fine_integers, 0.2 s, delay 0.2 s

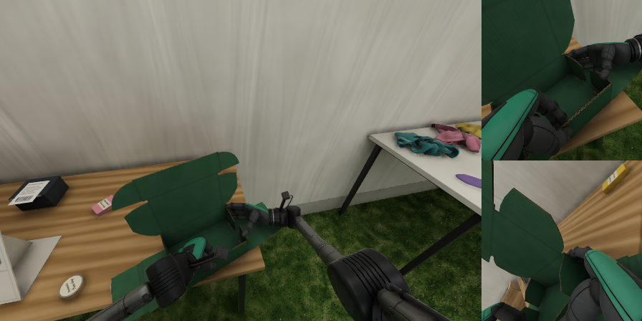R 464 18 843, -54 84 3, 83 54 -15, 96, tips 21 -25 115, 21 120 116, 4 120 117, -13 121 113, -27 111 97. L 335 72 841, -1 -32 -95, -97 -22 8, 0, tips 18 -39 123, 22 -52 124, 6 -49 124, -12 -44 120, -27 -50 109. Base. Head -2 36. Camera 106 -3 1398, 78 -3 -62, -3 -100 0
46418,1760,84287,-8615,-13208,-6700,9600,2142,-2501,11515,2147,11951,11619,385,11972,11697,-1254,12101,11315,-2736,11118,9743,33457,7202,84101,22514,-17818,2787,0,1792,-3921,12256,2177,-5240,12435,563,-4915,12389,-1207,-4446,11999,-2734,-4998,10917,0,0,0,-339,6282

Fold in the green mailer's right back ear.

46139,1721,83815,-8468,-13216,-6754,9600,1515,-2520,11463,2120,11831,11683,384,11916,11651,-1250,12085,11322,-2784,11115,9764,33269,7224,83079,22511,-17789,2548,0,1991,-7137,10500,1925,-3415,11519,512,-4071,11956,-1160,-4257,11898,-2703,-4991,10904,-7,10,4,-341,6282
